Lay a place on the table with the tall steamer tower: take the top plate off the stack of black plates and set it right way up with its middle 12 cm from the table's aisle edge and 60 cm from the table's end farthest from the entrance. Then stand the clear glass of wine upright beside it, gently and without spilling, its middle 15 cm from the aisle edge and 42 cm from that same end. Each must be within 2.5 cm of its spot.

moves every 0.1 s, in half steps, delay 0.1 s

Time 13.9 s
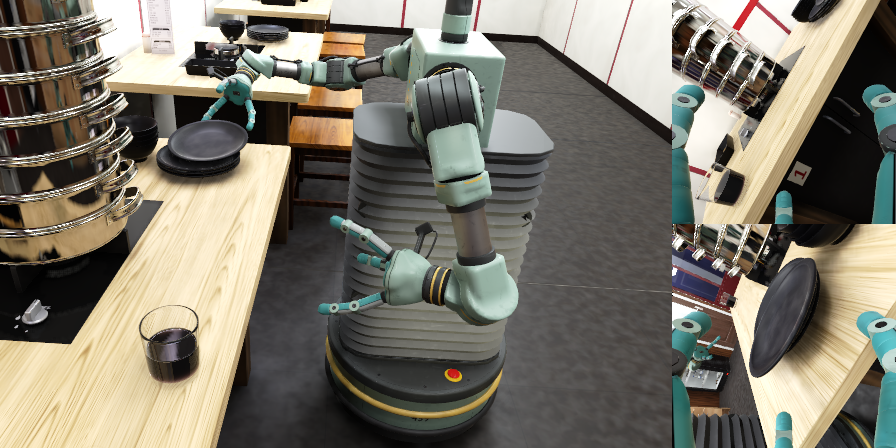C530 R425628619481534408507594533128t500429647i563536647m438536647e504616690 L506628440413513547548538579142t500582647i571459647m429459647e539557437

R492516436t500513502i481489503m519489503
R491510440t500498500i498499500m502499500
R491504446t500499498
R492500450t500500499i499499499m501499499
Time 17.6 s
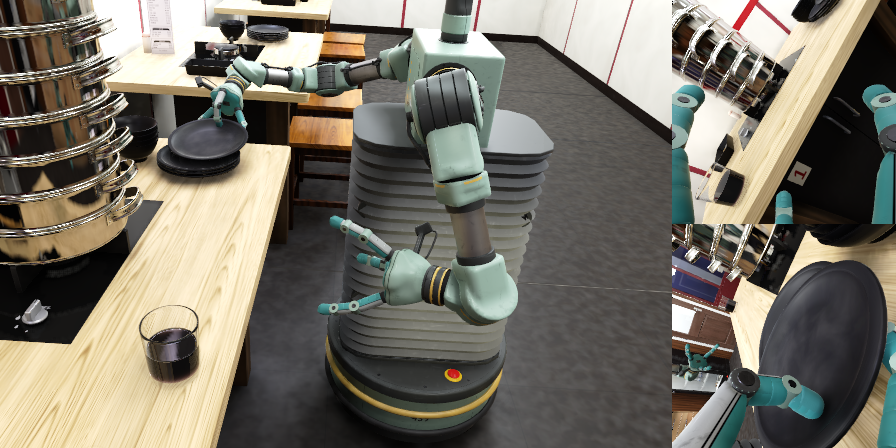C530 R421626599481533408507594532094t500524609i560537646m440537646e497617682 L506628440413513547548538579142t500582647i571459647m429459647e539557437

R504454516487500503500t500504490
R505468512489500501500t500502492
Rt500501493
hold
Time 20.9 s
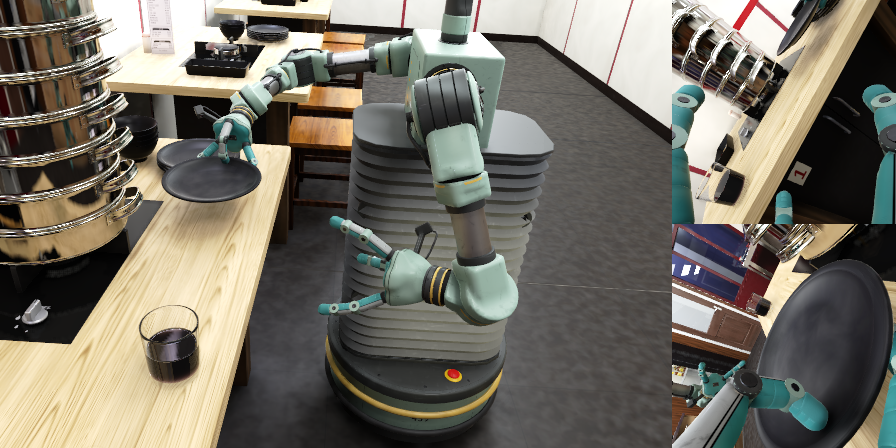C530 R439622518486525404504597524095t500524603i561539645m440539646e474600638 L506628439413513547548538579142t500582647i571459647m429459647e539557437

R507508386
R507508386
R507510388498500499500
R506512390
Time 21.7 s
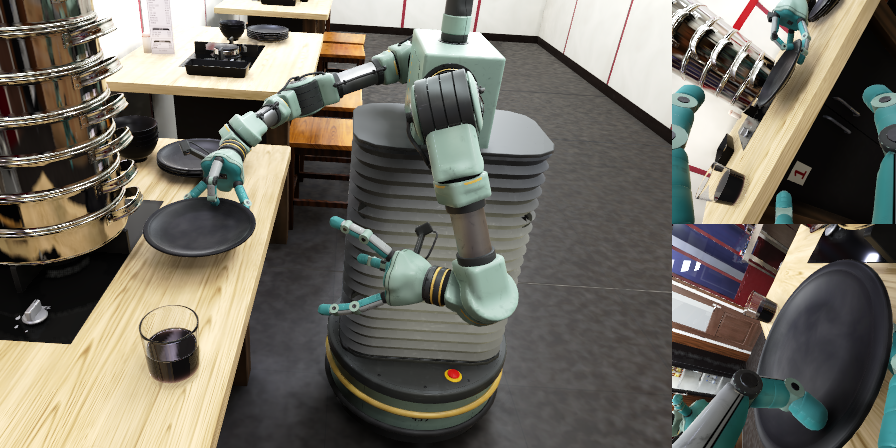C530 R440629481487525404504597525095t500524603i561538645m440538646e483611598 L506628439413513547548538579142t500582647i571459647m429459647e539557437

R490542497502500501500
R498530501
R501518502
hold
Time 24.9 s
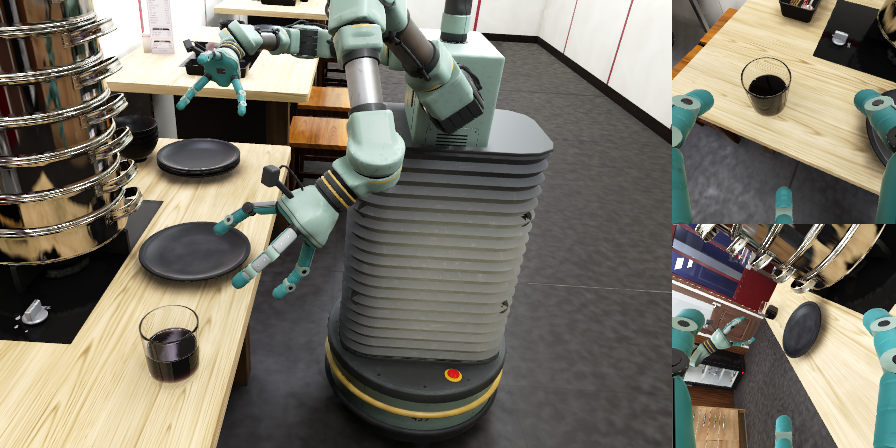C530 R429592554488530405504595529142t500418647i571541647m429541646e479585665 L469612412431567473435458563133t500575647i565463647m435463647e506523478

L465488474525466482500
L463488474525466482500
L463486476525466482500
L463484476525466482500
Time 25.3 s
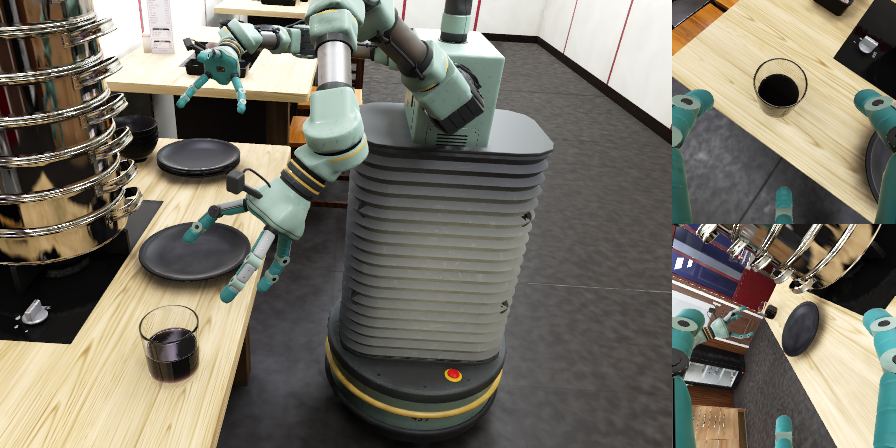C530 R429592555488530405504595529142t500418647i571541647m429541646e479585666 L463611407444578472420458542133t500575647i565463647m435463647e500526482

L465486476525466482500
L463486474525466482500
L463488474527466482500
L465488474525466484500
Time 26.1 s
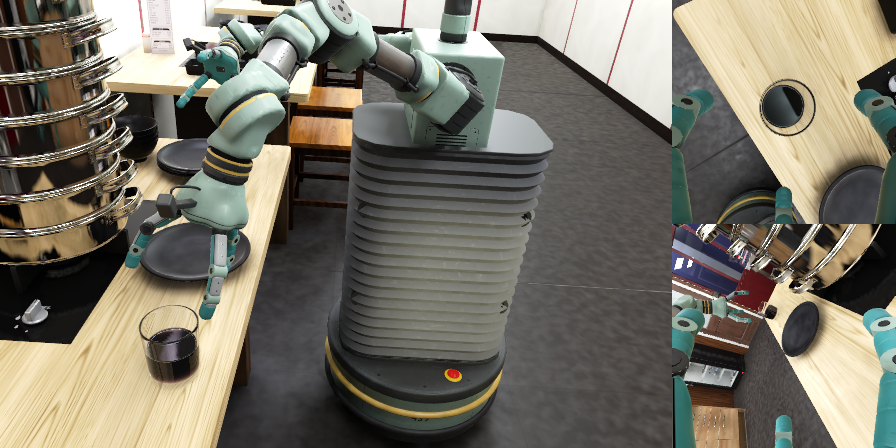C530 R429592555488530405504595529142t500418647i571541647m429541646e479585666 L452608399470593481405469500133t500575647i565463647m435463647e493540476

hold
hold
hold
hold
L503494505
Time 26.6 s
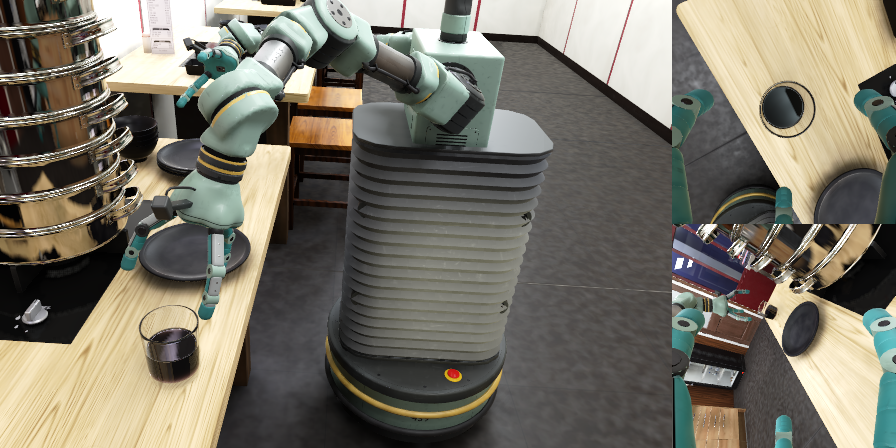C530 R429592555488530405504596529142t500418647i571541647m429541646e479585666 L452608399470594481405470499133t500575647i565463647m435463647e493541476

L505492505
hold
hold
hold
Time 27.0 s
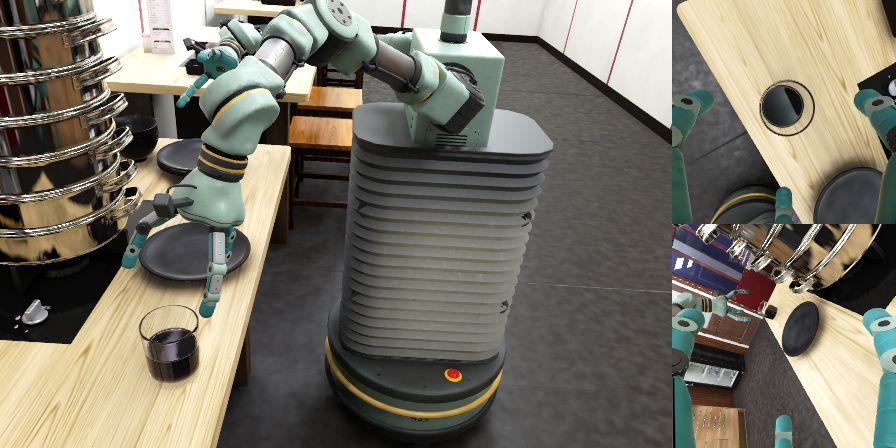C530 R429592555488530405504596529142t500418647i571541647m429541646e479585666 L452608399470593481405469499133t500575647i565463647m435463647e493540476

L490516497t500497500i498501500m502501500
L481536493t500494500i496503500m504503500
L471556490i496503500m504503500
L470560490499500502500i496502500m504502500
L475560491i496502500m504502500
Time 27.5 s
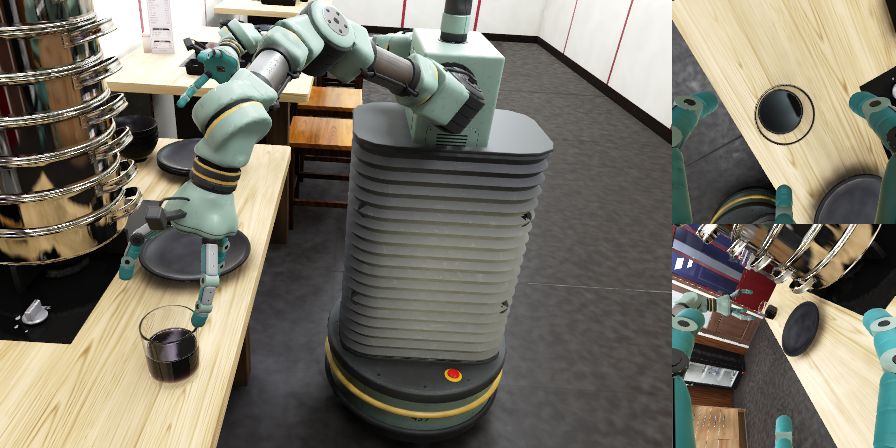C530 R429592555488530405504595529142t500418647i571541647m429541646e479585666 L449615398470594481405470499123t500569647i561465647m439465647e491548474

L483554495t500499500i496502500m504502500
L492550498t500498500i496502500m504502500
L498544499t500497500i496502500m504502500
L501540502t500497500i496502500m504502500
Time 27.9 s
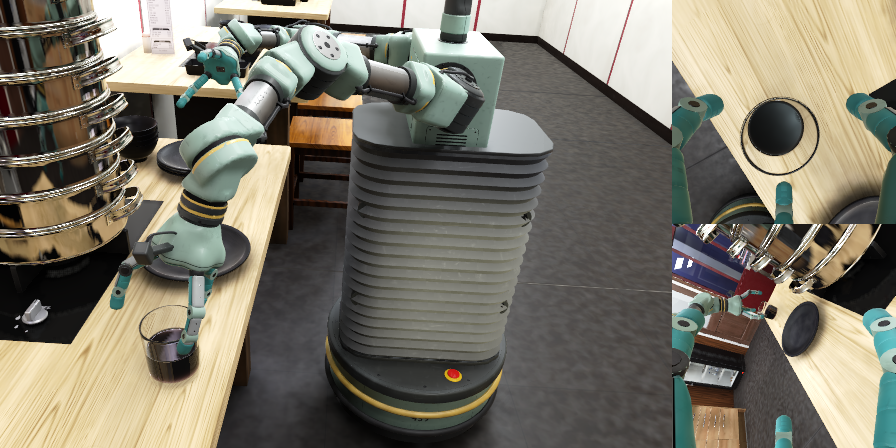C530 R429592555488530405504596529142t500418647i571541647m429541646e479585666 L445625396470593481405469499115t500567647i556468647m444468647e489555472

L501538502t500497500i496503500m504503500
L501534502t500497500i496503500m504503500
L503530503t500496500i496503500m505503500e499520489
L504518501t500496500i495502500m505502500e503512490
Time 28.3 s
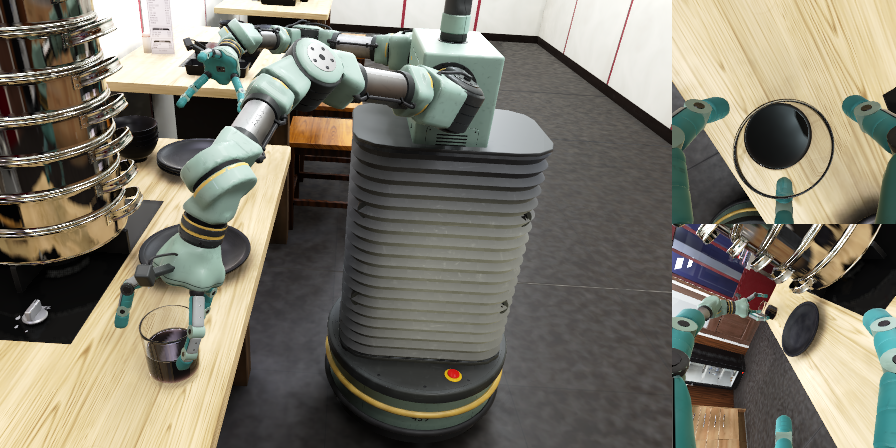C530 R429592555488530405504596529142t500418647i571541647m429541646e479585666 L445632396470593481405469499106t500563647i552471647m448471646e488559471

Lt500496500i495502500m505502500e502508492
Lt500496500i495502500m505502500
Lt500496500i496503500m504503500
Lt500496500i496503500m504503500
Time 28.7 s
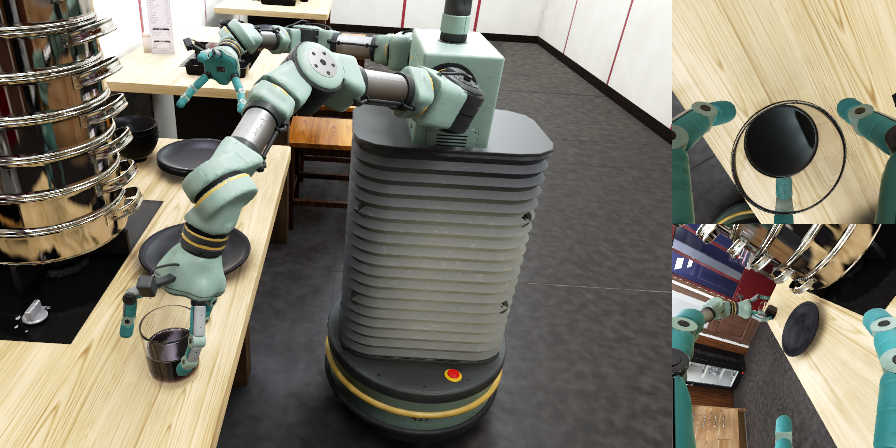C530 R429592555488530405504596529142t500418647i571541647m429541646e479585666 L445634396470593481405469499094t500558647i546473646m454473646e489559471

Lt500496500i496503500m504503500
Lt500496500i496502500m504503500
Lt500496500i495502500m505502500
Lt500496500i496502500m501500500
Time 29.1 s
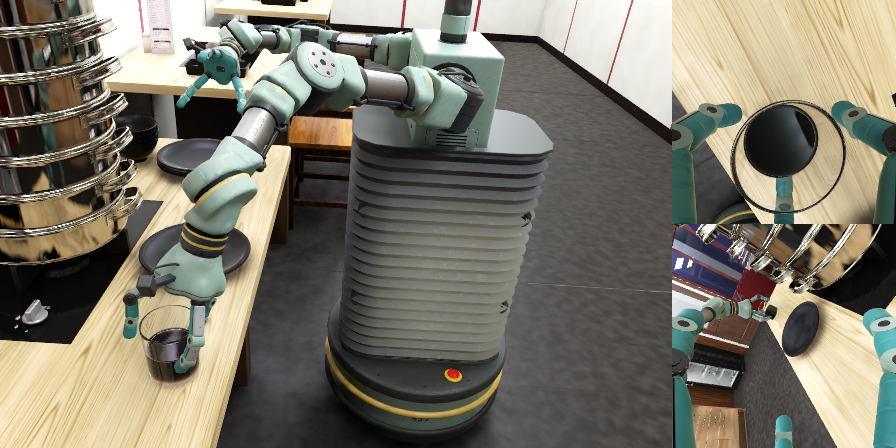C530 R429592555488530405504596529142t500418647i571541647m429541646e479585666 L445634396470593481405469499085t500554647i542476646m457476647e489559471

Lt500496500i496503500m500499500
Lt500495500i496503500
Lt500495500i496503500
L503496503t500499500i499500500
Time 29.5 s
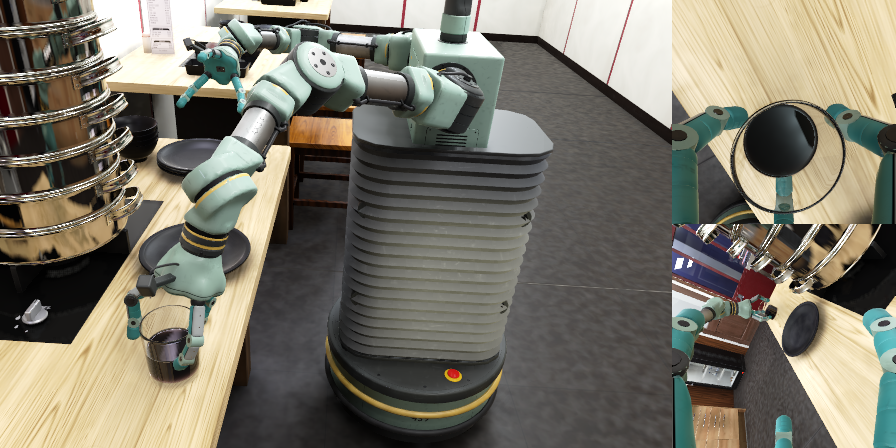C530 R429592555488530405504596529142t500418647i571541647m429541646e479585666 L445634396470593481405469499079t500548647i538478647m457475647e489559471

Lt500495499i493504499m508505499
Lt500489498i485509496m517510497
L503494503t500483497i479512494m522513495
L501482502t500485498i479512494
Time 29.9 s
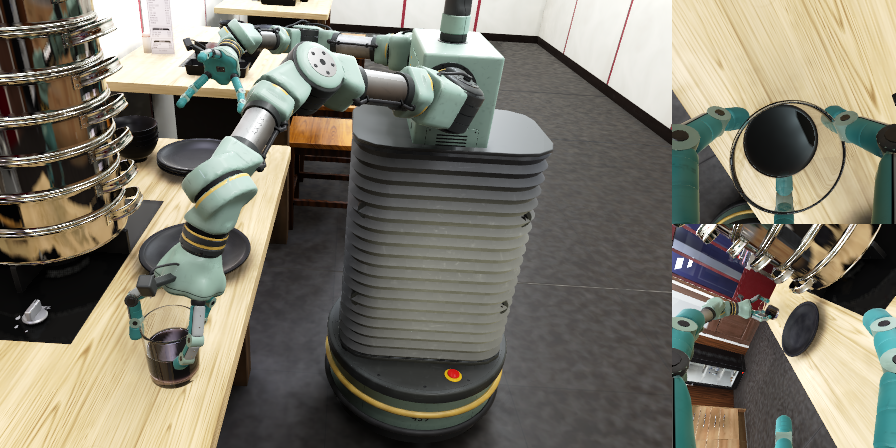C530 R429592555488530405504596529142t500418647i571541647m429541646e479585666 L445634396470593481405469499074t500545646i537479646m459477646e489559471

L501466502t500488498
L501452502m521512495
L503444503i479513493m522511495
L503444505
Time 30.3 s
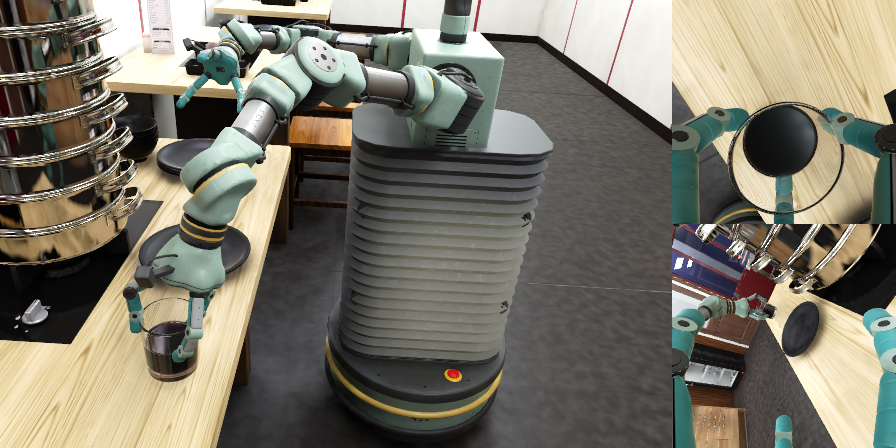C530 R429592555488530405504595529142t500418647i571541647m429541646e479585666 L445629396470593481405469499072t500543646i536478646m459476646e489555471

L501452504
L501466502i479512494
hold
hold
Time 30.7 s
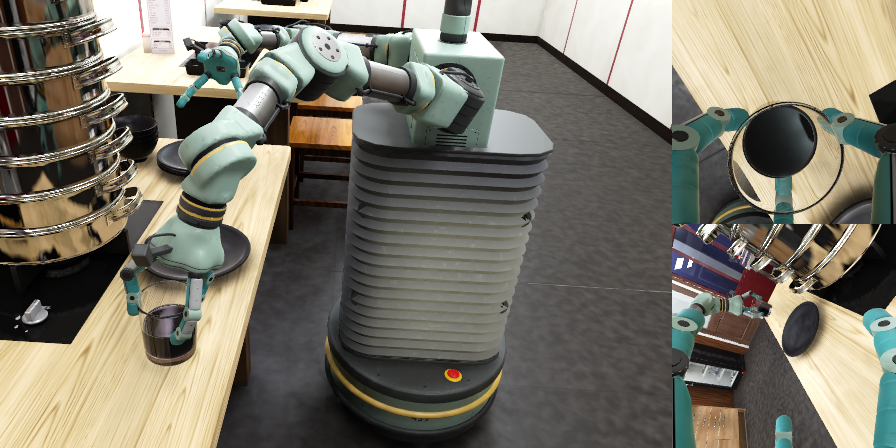C530 R429592555488530405504596529142t500418647i571541647m429541646e479585666 L445623396470593481405469499072t500543646i537478646m459476646e490553472

hold
hold
Lt500490499i478512494m522510495
hold
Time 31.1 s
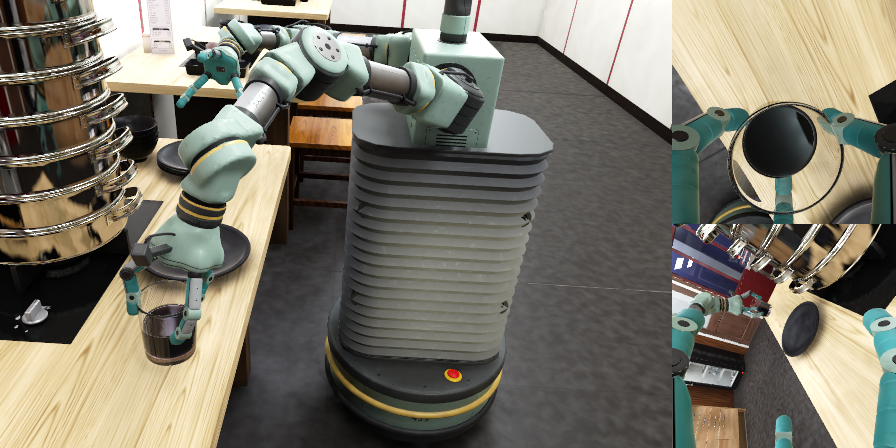C530 R429592555488530405504596529142t500418647i571541647m429541646e479585666 L445623396470593481405469499072t500543646i537478646m460476646e490553472

L505494505
hold
hold
L503492503
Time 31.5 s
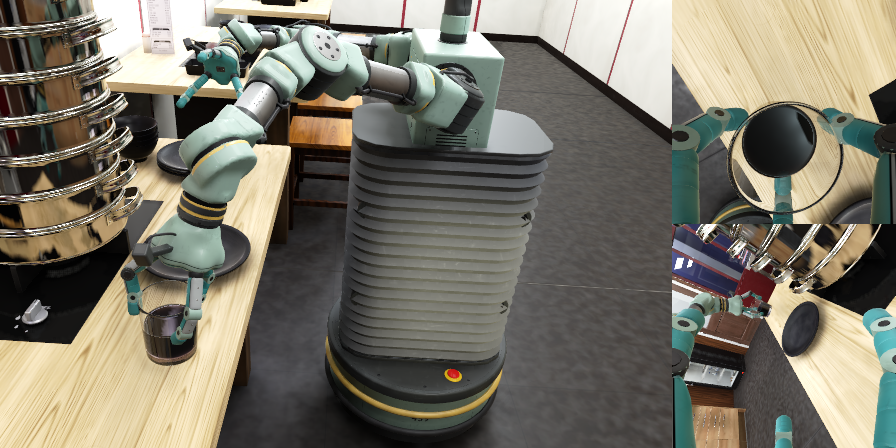C530 R429592555488530405504596529142t500418647i571541647m429541646e479585666 L445623396470593481405469499073t500543646i537478647m460475646e490553472

Li478511493m523510495
hold
L504492507
L504492524500506500500
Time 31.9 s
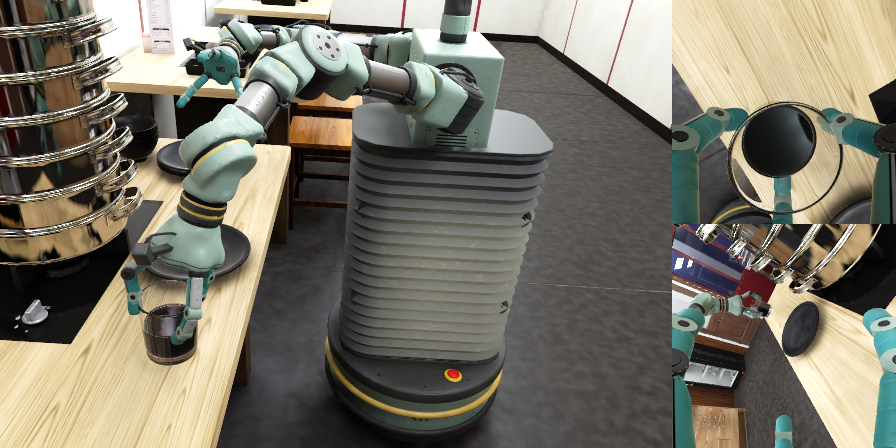C530 R429592555488530405504595529142t500418647i571541647m429541646e479585666 L445623396470593481405469499073t500542646i537478647m460475646e490553472

L502490546500514500500t500491499i478510494m523510495
L504486573500524500500
L504482596500530500500e485450564
L506482611500534500500e489442572
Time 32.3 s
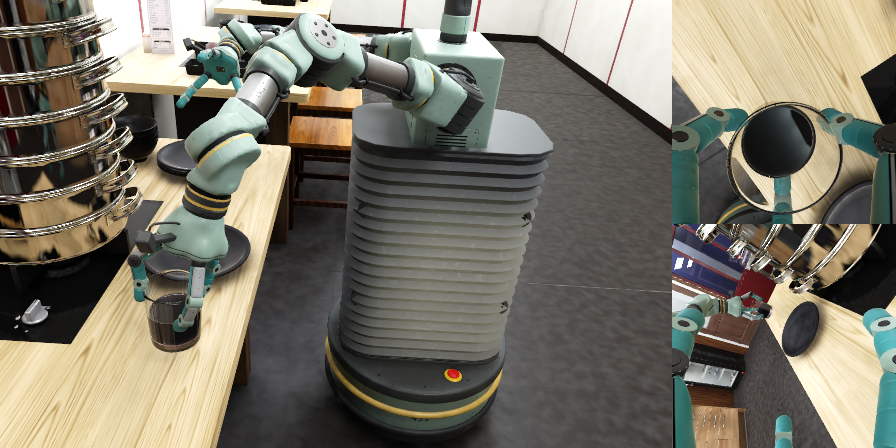C530 R429592555488530405504595529142t500418647i571541647m429541646e480585666 L445622407467593484406469510073t500542646i537477647m460475646e488546480

L504482619500536500500e493444573
L503484621502536501500e495450573
L502484620502538501500e497456574
L502486620501538498500i477510493m524509494e498460572
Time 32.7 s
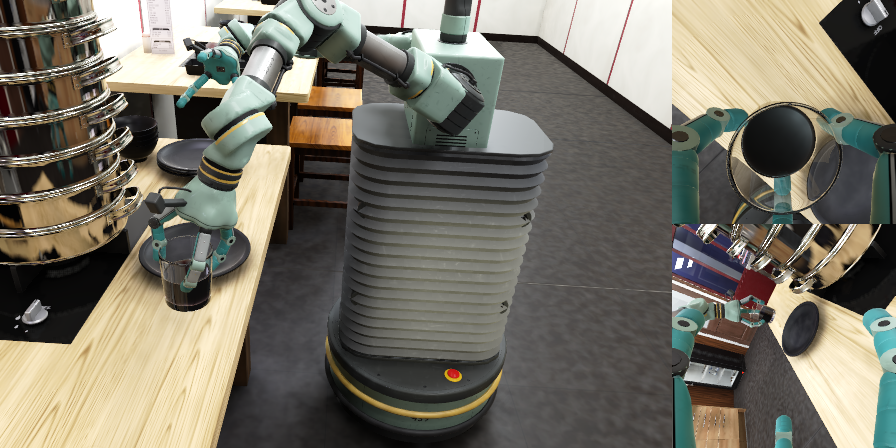C530 R429592555488530405504596529142t500418647i571541647m429541646e479585666 L445620428464593492410468530073t500542646i537477647m460475646e487536493

L499486622501538498500
L497488623500538500500
L493490622502538501500
L491492620500538500500
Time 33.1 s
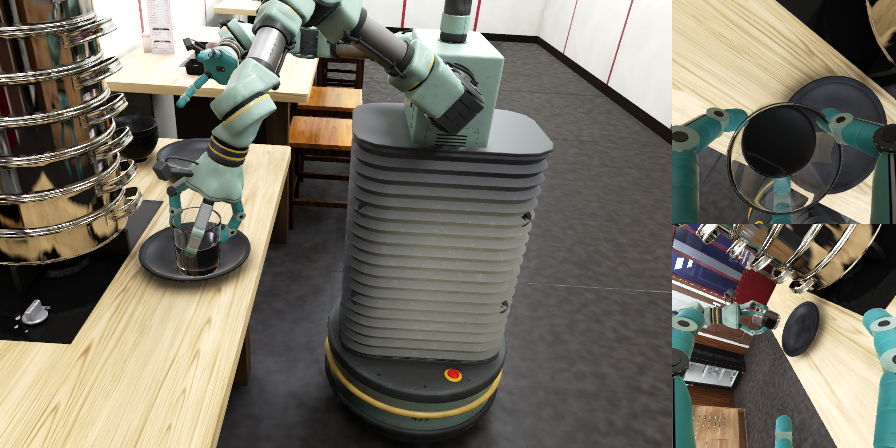C530 R429592555488530405504596529142t500418647i571541647m429541646e479585666 L444619449464593500419469550073t500542646i537477647m460474646e488529507

L489494619501538498500e501484566
L487494619500536500500
L485494620502536501500
L483496620502536501500e497506576
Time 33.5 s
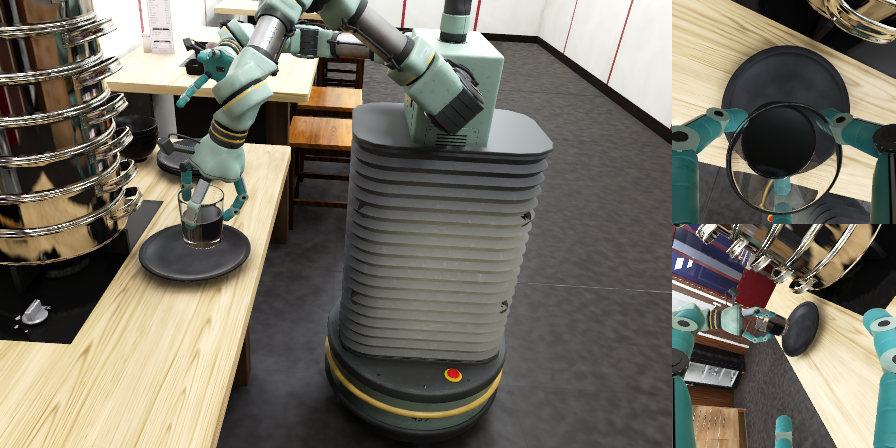C530 R429592555488530405504596529142t500418647i571541647m429541646e479585666 L441619470465593508432469567073t500542646i537477647m460474646e488526519

L481498619500538500500e491516580
L477502618500538500500
L477502618500538500500
L475504618500536500500t500493499i477509493m524509494
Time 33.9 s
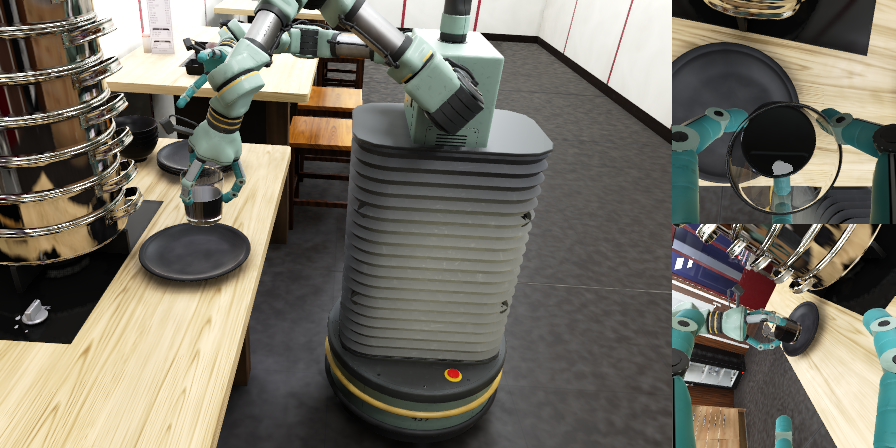C530 R429592555488530405504596529142t500418647i571541647m429541646e479585666 L437620491468593516449469580073t500542646i537477647m460474646e488528533

L476504614500536500500
L476512607500534500500
L478522598502530501500
L485536573502522501500
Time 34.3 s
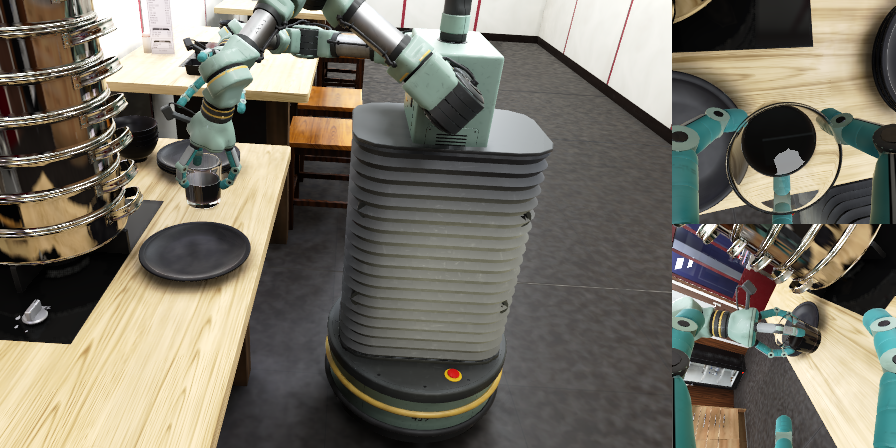C530 R429592555488530405504596529142t500418647i571541647m429541646e479585666 L432622510472593522467469589073t500542646i537477647m460474646e488530544

L493548544502514501500
L499548518e480532499
L501540504e481528493
L502528501e486520492
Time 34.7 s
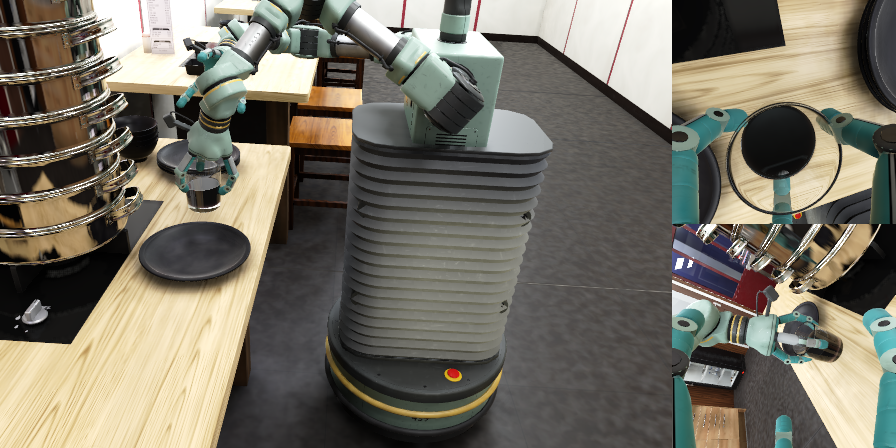C530 R429592555488530405504596529142t500418647i571541647m429541646e479585666 L431631516473593524473469591073t500542646i537477647m460474646e485535545

L502518501e487518495
L504508501e491512496
Le495508497
L502498499t500494499i476508493m523508495
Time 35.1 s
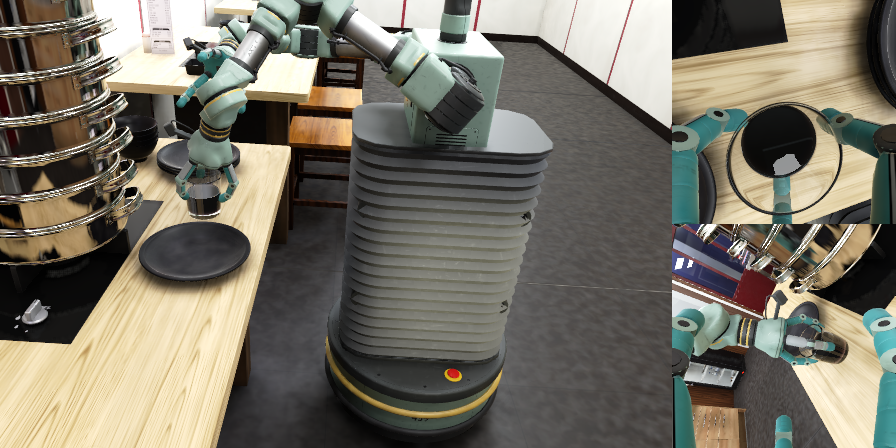C530 R429592555488529405504596529142t500418647i571541647m429541646e479585666 L431634516473593524473468591073t500542646i537477646m460474646e484537545

L502498499m524508494
hold
L502500499t500495500i482507496m518507497
Lt500498500i494502499m506502500
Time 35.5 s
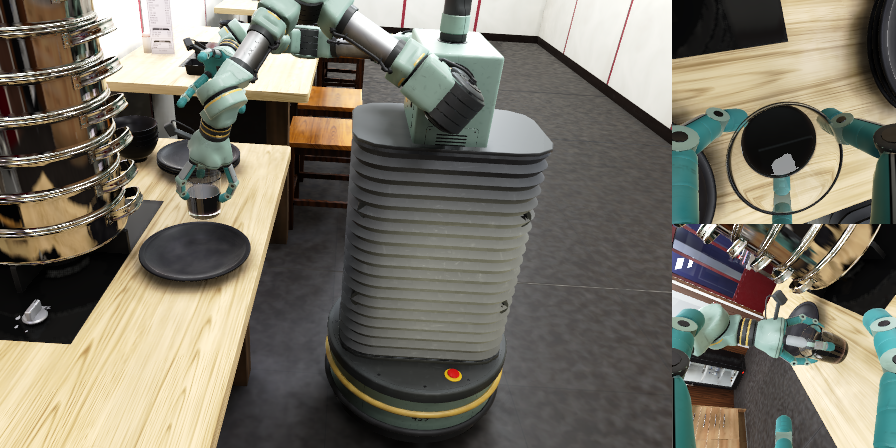C530 R429592555488529405504596529142t500418647i571541647m429541646e479585666 L431634516473593524473469591073t500543646i537477646m460474646e484537545

L502498499t500501500i501500500m499500500
L502496499t500502500i502498500m498499500
L502494499t500503500i502498500m497498500
L502492499t500503500i503497500m497497500
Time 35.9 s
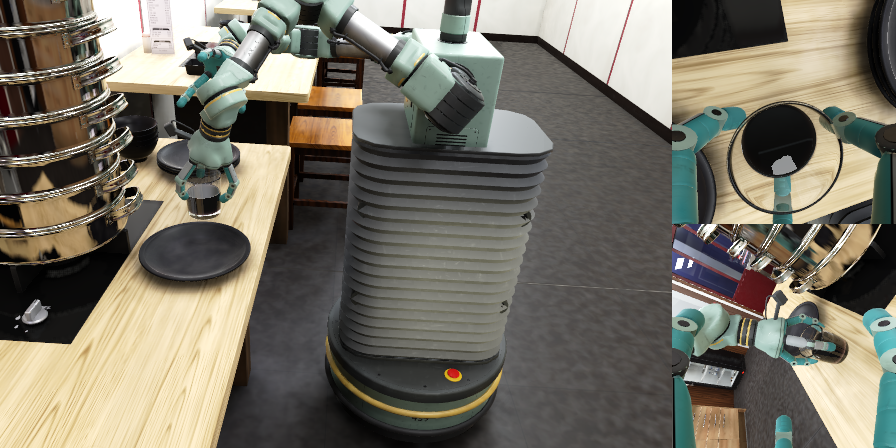C530 R429592555488529405504596529142t500418647i571541647m429541646e479585666 L431634516473593524473469591078t500546646i539476647m458473646e484537545

L502486499t500513500i511494500m490495500
L502474499t500524499i518491500m483492500
L502458501t500526500i523489500m478490500
L502446501t500524500i523488500m480490500
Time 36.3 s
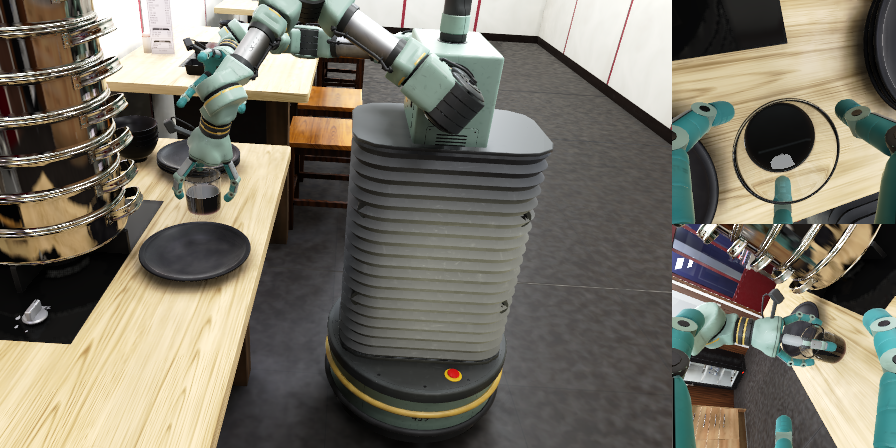C530 R429592555488530405504596529142t500418647i571541647m429541646e479585666 L431630516473593524472468591117t500568646i555467647m442466647e486535545

L504438499
L510430494
L516420488
L526410478
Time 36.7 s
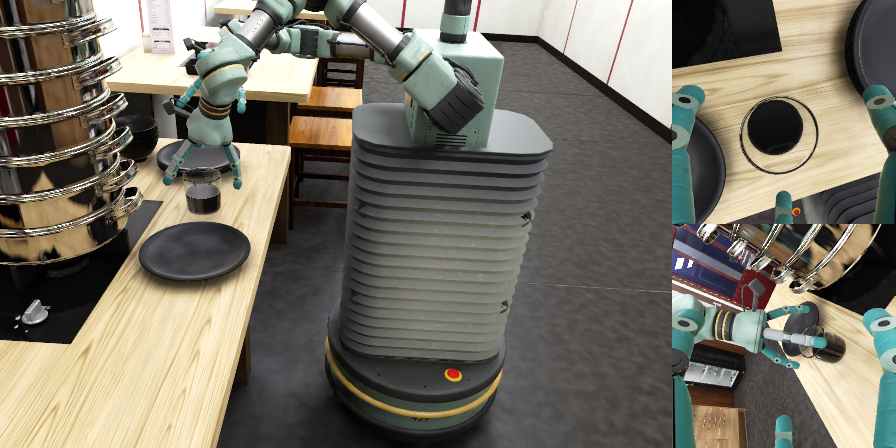C530 R429592555488529405504596529142t500418647i571541647m429541646e479585666 L432619515473593524473469591142t500582646i571459647m429459647e490529546

L535404470
L537414468e536452481
L532430473e528462480
L521458485
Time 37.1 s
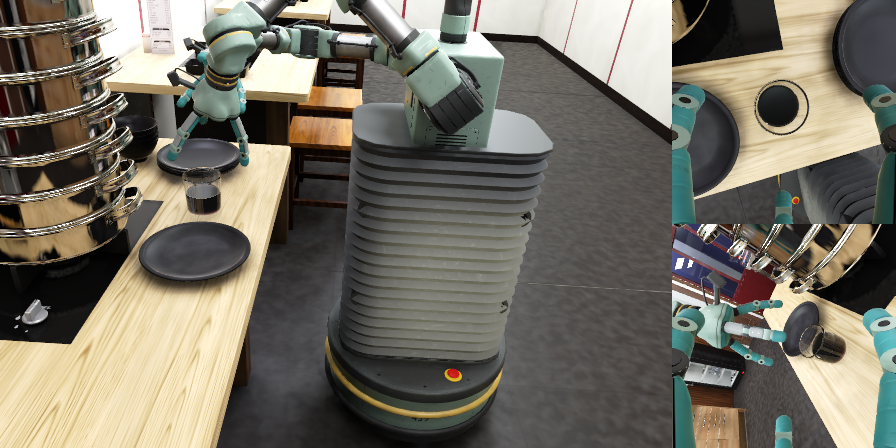C530 R429592555488529405504596529142t500418647i571541647m429541646e479585666 L437604510473593524473468591142t500582646i571459647m429459647e497520543

hold
hold
hold
L502498499
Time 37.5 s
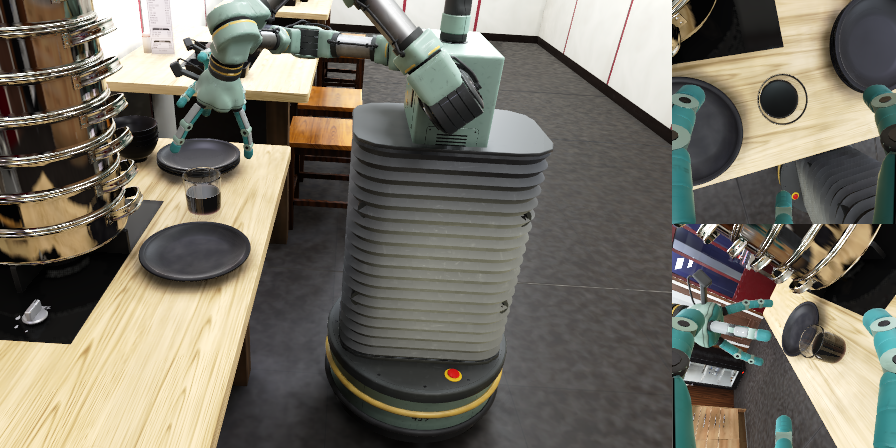C530 R429592555488530405504596529142t500418647i571541647m429541646e479585666 L438602509473593524473468591142t500582646i571459647m429459647e498518543

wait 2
L502498499
L501500496
hold
L501498496
hold
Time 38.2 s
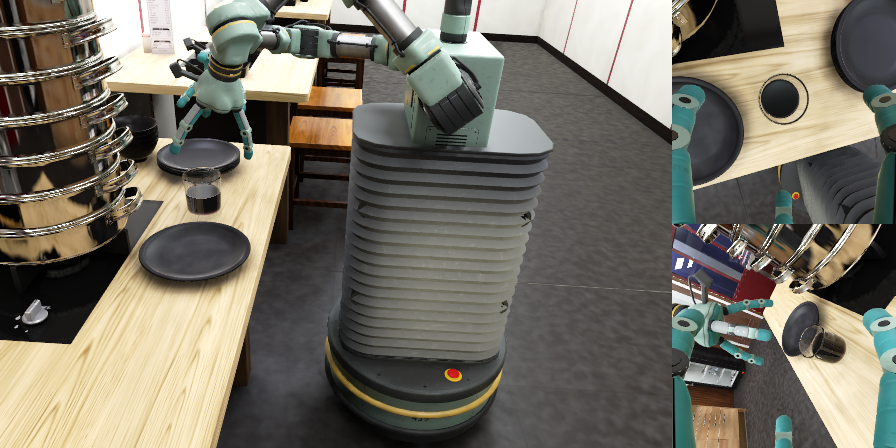C530 R429592555488530405504596529142t500418647i571541647m429541646e479585666 L438602509473593524473468591142t500582646i571459647m429459647e498519543

hold
hold
hold
hold
